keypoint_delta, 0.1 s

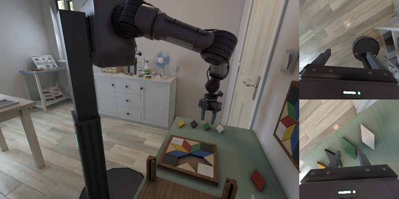R 336 395 746, 0 100 0, 62 0 -78, 51. L -148 198 1221, 0 100 0, 54 0 -84, 110. Base. Camera 442, 0 34 94, 100 -1 0

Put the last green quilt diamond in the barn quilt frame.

R501518498500499500500499500 L500500500500500500500500500
